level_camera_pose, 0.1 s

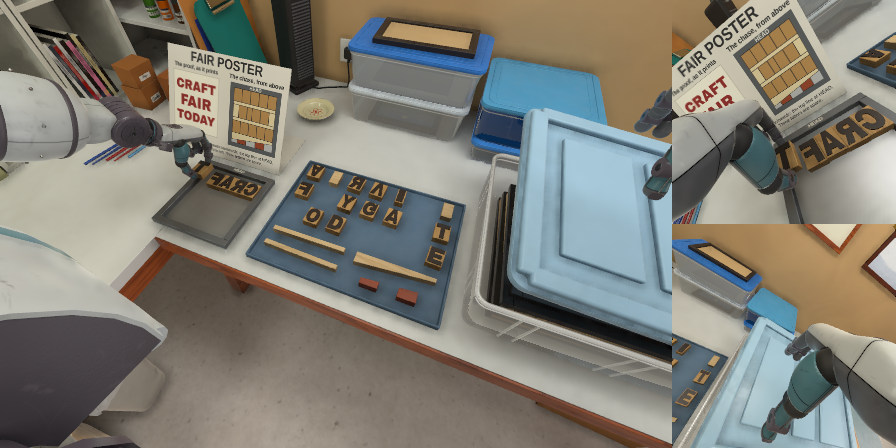R 421 266 321, 0 100 0, 50 0 87, 119, tips 21 -14 152, 30 130 154, 6 130 155. L -396 618 679, 1 100 2, -38 2 -93, 28, tips 21 -25 153, 22 -91 154, 9 -55 79. Camera 1465, 0 80 60, 100 0 0
R605567330500600500550500587119t500500500i500500500m500500500 L401655420501600502462502407028t500500500i500500500m500500500

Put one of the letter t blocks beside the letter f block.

L401657420501600501463501407013t501488498i501511498
